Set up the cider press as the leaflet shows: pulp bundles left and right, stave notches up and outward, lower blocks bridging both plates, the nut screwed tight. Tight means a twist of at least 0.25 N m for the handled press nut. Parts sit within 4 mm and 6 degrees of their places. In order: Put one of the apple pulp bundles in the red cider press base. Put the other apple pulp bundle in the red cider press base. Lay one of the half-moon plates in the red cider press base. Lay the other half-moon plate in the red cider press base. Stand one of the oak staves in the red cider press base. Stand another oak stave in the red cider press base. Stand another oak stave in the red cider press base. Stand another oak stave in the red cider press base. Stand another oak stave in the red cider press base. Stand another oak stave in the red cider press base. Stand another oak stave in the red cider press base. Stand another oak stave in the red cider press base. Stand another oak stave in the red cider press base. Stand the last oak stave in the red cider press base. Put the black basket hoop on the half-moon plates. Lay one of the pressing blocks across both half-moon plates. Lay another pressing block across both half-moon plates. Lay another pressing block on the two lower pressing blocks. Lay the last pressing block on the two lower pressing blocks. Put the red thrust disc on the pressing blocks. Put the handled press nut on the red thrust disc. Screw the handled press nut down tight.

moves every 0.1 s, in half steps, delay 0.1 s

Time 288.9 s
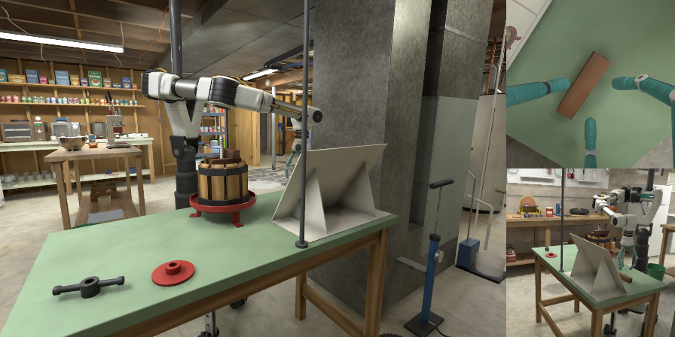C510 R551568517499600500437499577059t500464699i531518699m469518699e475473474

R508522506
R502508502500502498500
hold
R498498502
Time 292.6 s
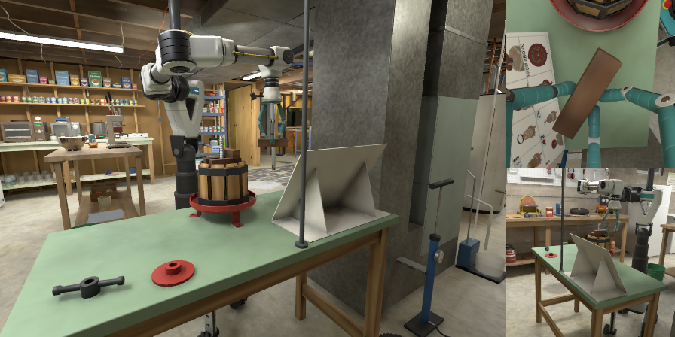C510 R516515494501600500507500600025t500474699i509511696m490511696e443447443

R384432411500554502500e367480453
R374446415500554502500
R366460423500554502500
R358482433500556502500
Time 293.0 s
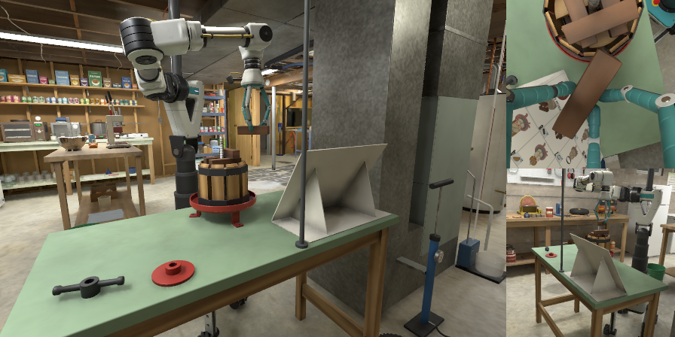C510 R498503479501600500537499593025t500474699i509511696m490511696e421443435

R357502447500556502500
R365534469500558502500
R382562491500556502500
R420588514500552502500
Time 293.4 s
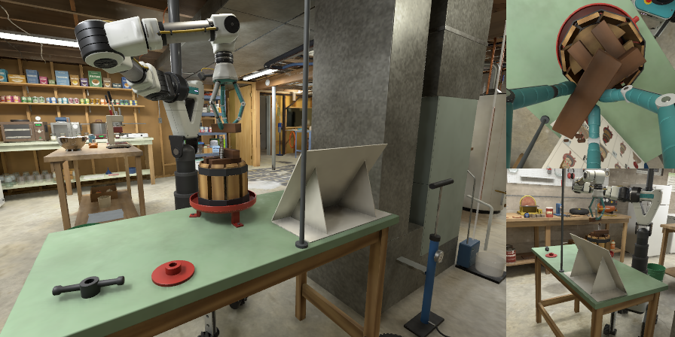C510 R474503468501600500565499576025t500474699i509511696m490511696e395447431

R459598529500546502500
R493584534500534502500
R511562528500520502500
R512532518
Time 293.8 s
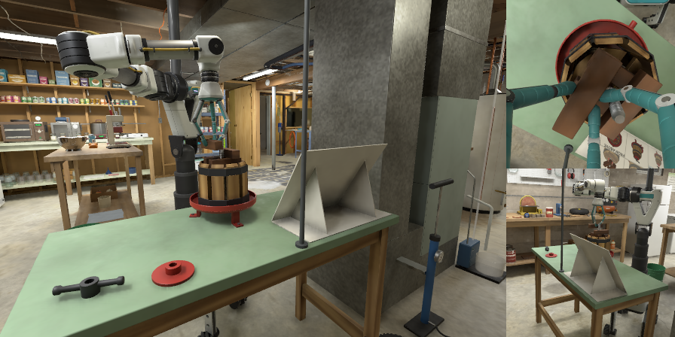C510 R464518471500600500583500556025t500474699i509511696m490511696e386453431

R506514510500504500500i496491498m504492498
hold
hold
hold
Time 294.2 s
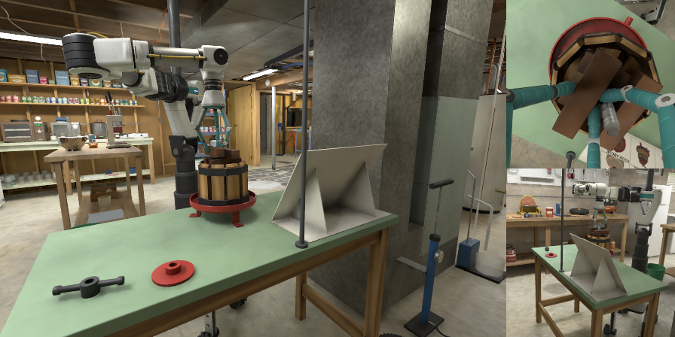C510 R466522473500600500585500552025t500474699i510511696m490511696e388453431

R502498506498498502500
R506502510498498504500
R510506518498496506500
R510510516498498506500
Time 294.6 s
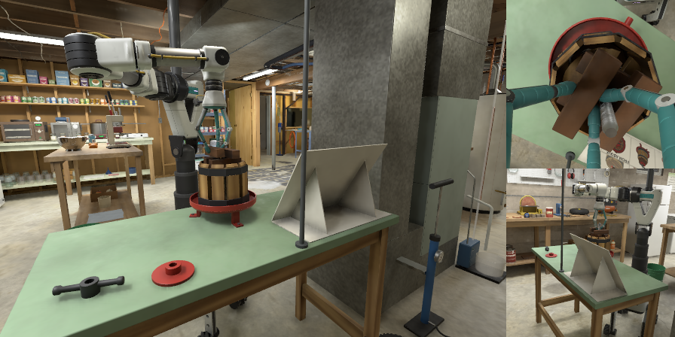C510 R466523474499600499585501553025t500474699i510511696m490511696e390453431

R504510506496500504500
R498508500496502502500i498492498m506494498
R498508500
hold
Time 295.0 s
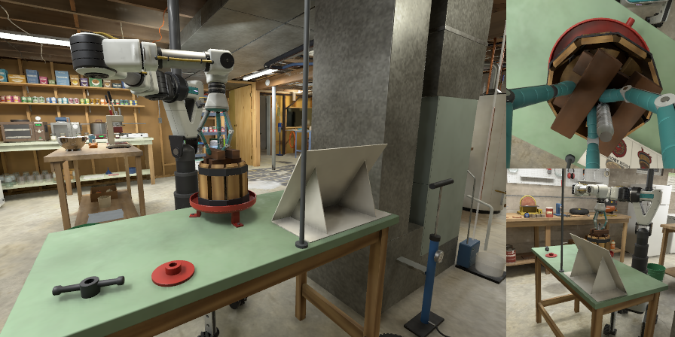C510 R466525474496600497585504553025t500473699i509511696m489511697e394453431

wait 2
Rt500512497i497494498m504495498
Rt500504499i499498499m501498499
Rt500499500i501500500m499500500
Rt500499500i501501500m499501500
Rt500499500i502501500m498501500
Rt500498500i503501501m497502501
Rt500495500i508504501m492504501
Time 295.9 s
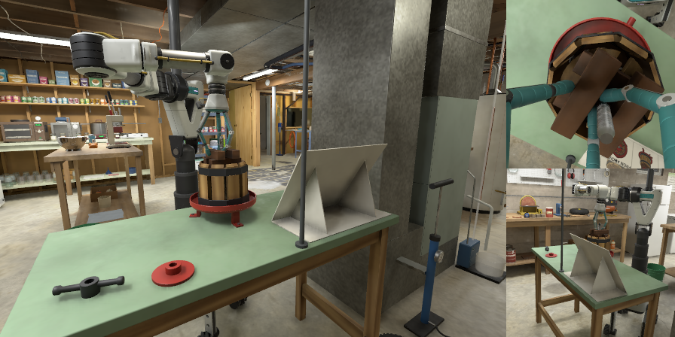C510 R467525474496600497585504553028t500471699i511512696m488511696e394453431

Rt500492500i515505502m484506502
Rt500496500i513504502m487504502
Rt500501500i509502502
R498496502i504500501m498500501
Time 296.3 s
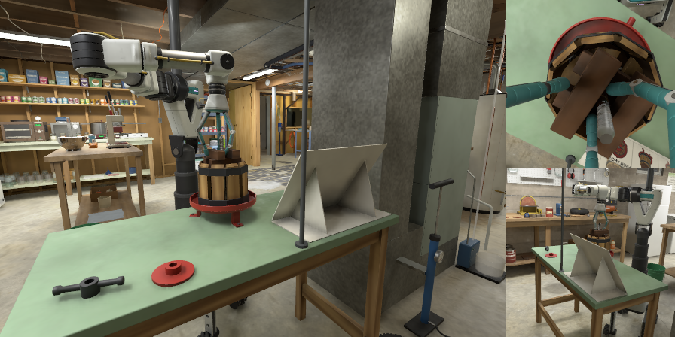C510 R467525474496600497585504553052t500464699i524517698m474517698e394453431

R498486502m499500501
R498472502
R496450500m499500500e482376518
R488432494t500499500i502501501m499500500e469362523
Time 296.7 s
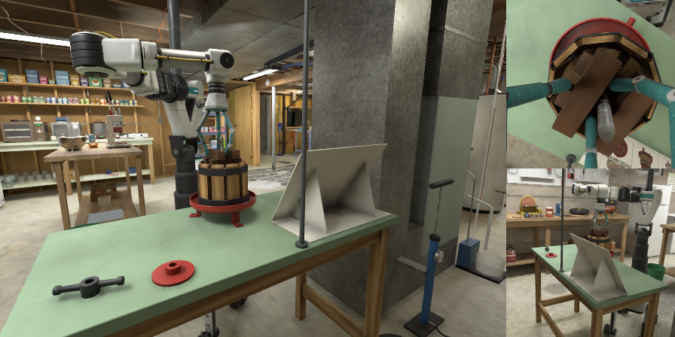C510 R466524474497600497585504552053t500466699i528517699m472517700e393453431

R469422471e434390520
R445418441i501500500m499500500
R426440406500502498500
R425482384502500498500
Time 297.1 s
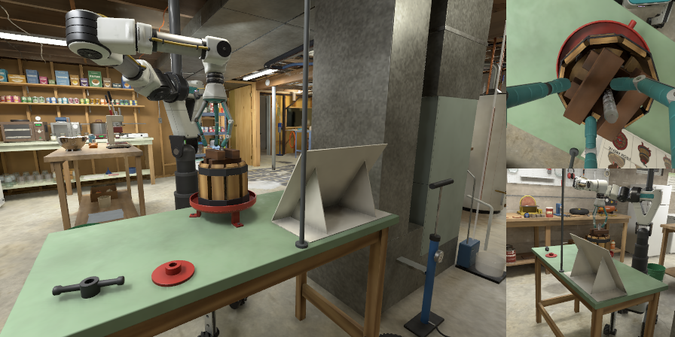C510 R464515471496600496585505553056t500465699i530517700m471517700e387439433

R445530371
R465558365500498500500
R481576368
R491584370498498500500
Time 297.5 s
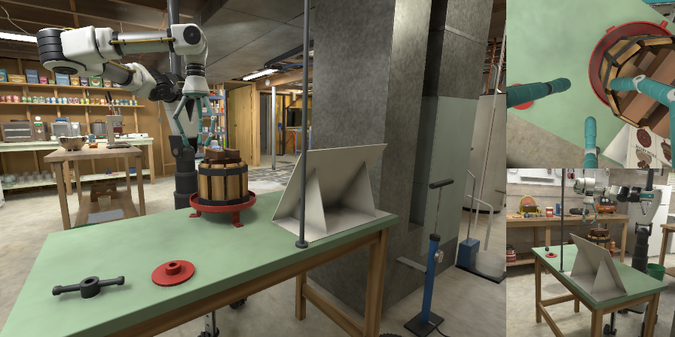C510 R454516450498600499585503553056t500465699i529517699m470517700e369451434

R499590372
R501594372498498500500
R501596374498498498500
R501596376
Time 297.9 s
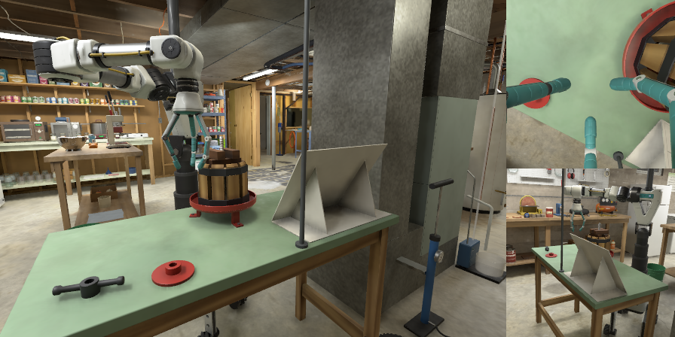C510 R453531428497600499584503554056t500465699i529517699m470517700e366455435

R499596376
R499598376498498496500
R495602378
R493604384500498496500
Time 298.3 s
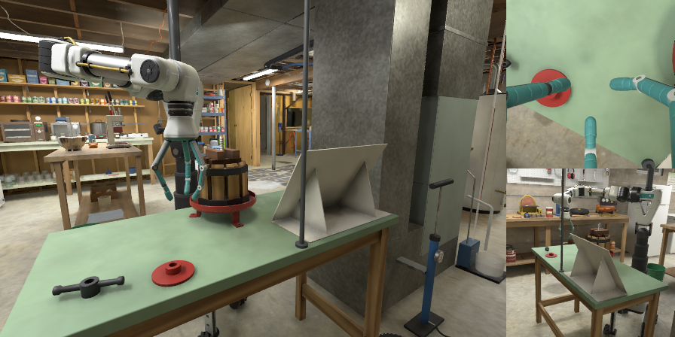C510 R453548407498600500584502555056t500465699i529517699m470517700e371455434

R492606396
R494604410
R496586434
R497562460e532546499
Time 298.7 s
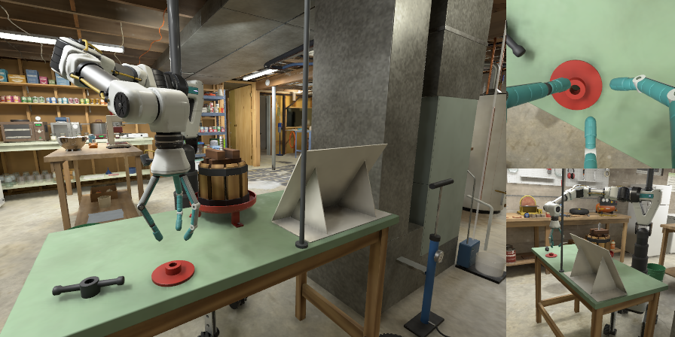C510 R452566388499600501583500556056t500465699i529517699m470517700e382456431

R498534482e512542500
hold
hold
hold
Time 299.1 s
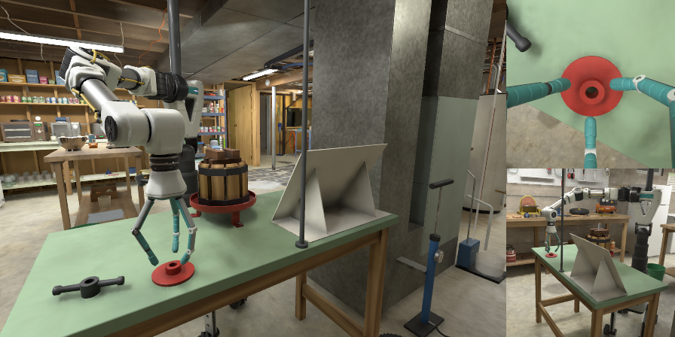C510 R451574383499600500583500555056t500465699i529517699m470517700e386462431

hold
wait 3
R500494504
hold
hold
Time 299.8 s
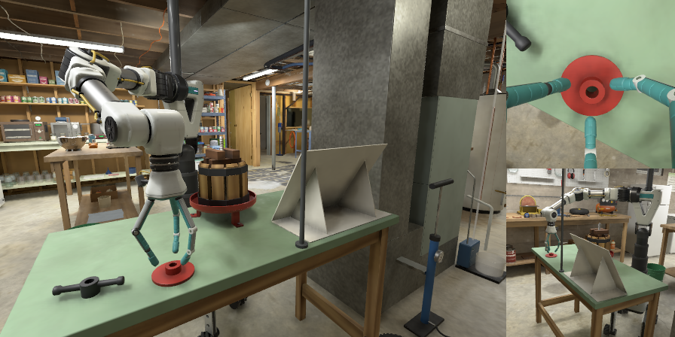C510 R452574383500600500583500556056t500465699i529517699m470517700e386462431

hold
R500506504
R500518506
R500528506500500498500
R500530506
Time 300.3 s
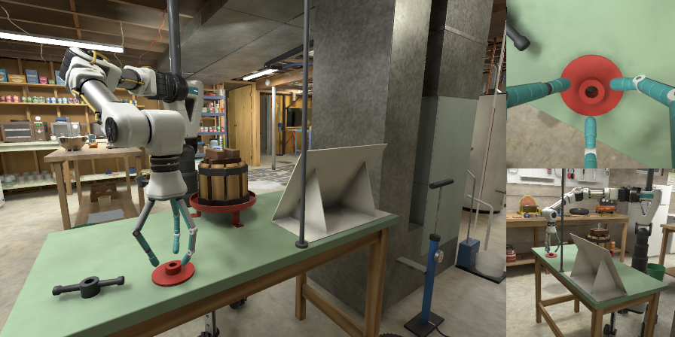C510 R452575383500600500583500555056t500465699i529517699m470517700e387463431

R500520504
Rt500503500i498499500m503499500
Rt500508500i493496500m508496500
Rt500512500i490494500m511494500
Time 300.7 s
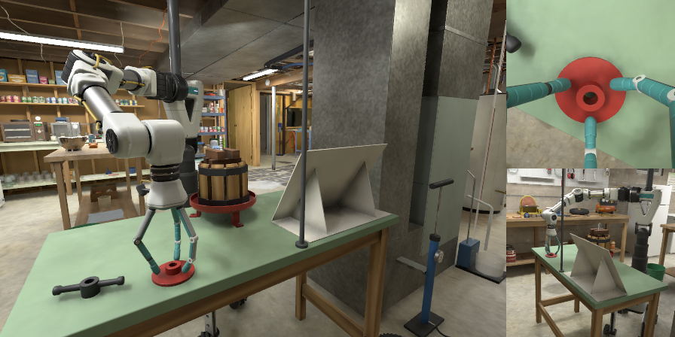C510 R452580383500600500583499555055t500466699i529517699m471517700e388464431

Rt500512500i490494500m511494500
Rt500502500i499500500m501499500
Rt500504498i495497498m505497498
Rt500510496i487492495m513492495
Rt500516495i480488493m520488492
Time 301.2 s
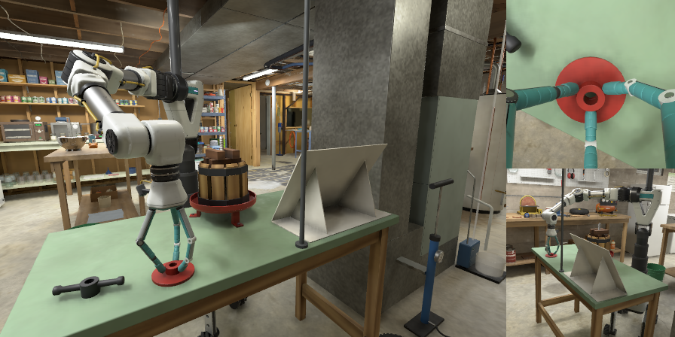C510 R452580383501600500583499555031t500477699i519511699m482511699e388464431

R500492504
R500482504i482490494
R502464506500498500500
R506430512500494500500
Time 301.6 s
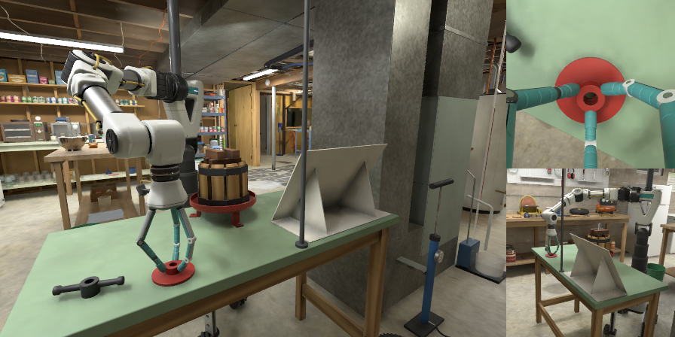C510 R452579383500600500583500556029t500479698i518510699m482510699e388464431

R512396520500488500500
R517366534500482500500
R525350547500478500500
R531348563500474502500
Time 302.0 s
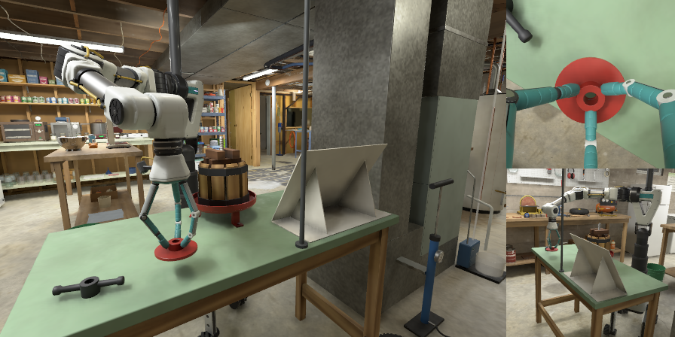C510 R454563386501600500579499561029t500479698i518510699m482510699e383460431

R534352575500472502500
R538360587500472502500i481491493
R540366597500472500500
R539376609500472500500e504474502
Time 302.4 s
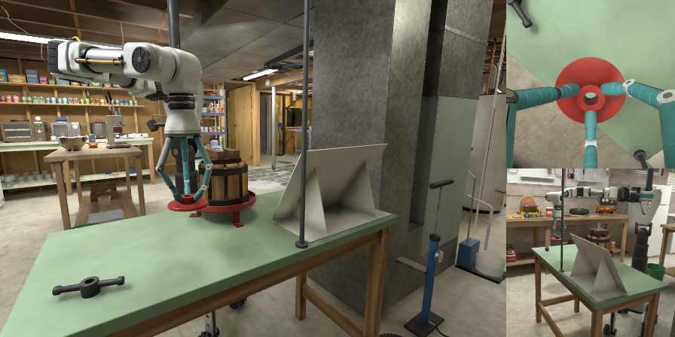C510 R460540398501600500569500573029t500479698i518510699m482511699e377456432

R539384617500472502500e510472500
R539392627502472502500e518472498
R537400633502472502500e520472498
R533408639502472500500
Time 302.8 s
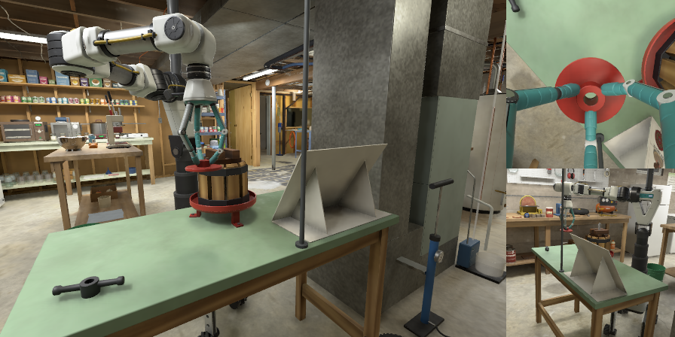C510 R467522417500600499556500583029t500479698i518510699m482511699e378451432

R529414643502474500500
R523422649502474500500
R518426650502474500500
R510434654500476500500
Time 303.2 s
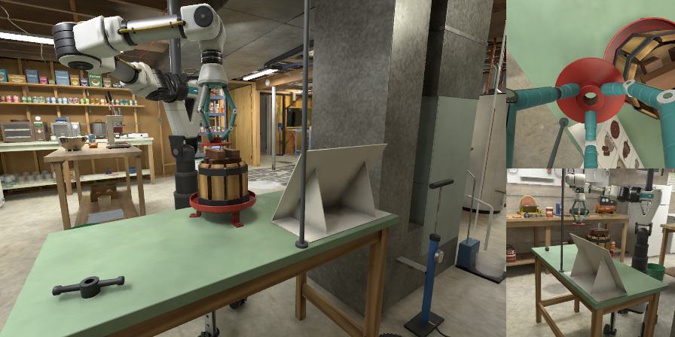C510 R472508440501600500543500590029t500479698i518510699m482511699e383447432

R502444654500480502500e540466501
R494462650502486502500e538466503
R489482636
R486502604
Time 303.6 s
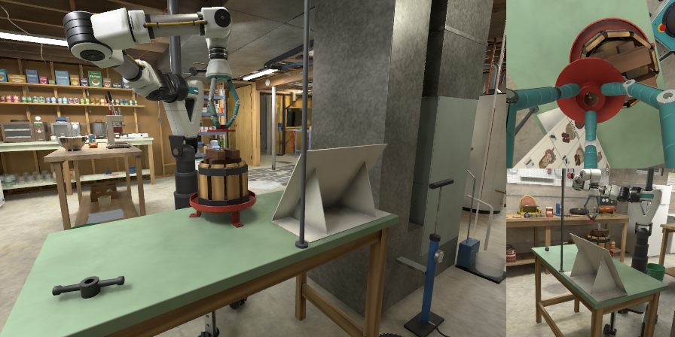C510 R472500465500600499532501595029t500479698i518510699m482511699e391441432

R486512570
R491512536
hold
R498498506
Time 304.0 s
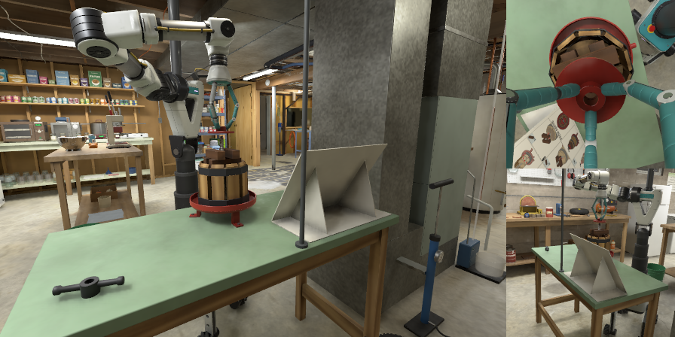C510 R471502476500600500532500595029t500479698i518510699m482511699e395439432

hold
hold
R498502504
R500510504
R500524504
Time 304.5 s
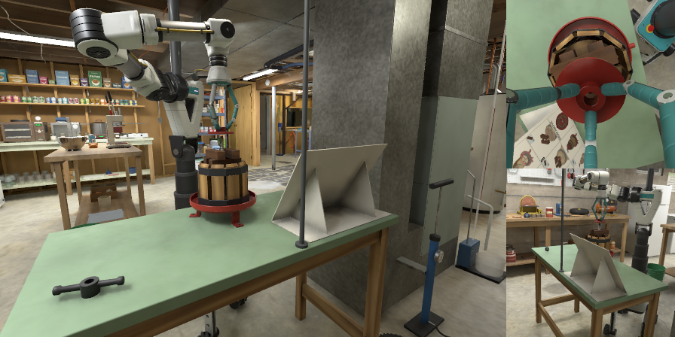C510 R470503476500600500532500595029t500479698i518510699m482511699e395439432

R500536502502500500500
R500550502
R500558502
R500550504
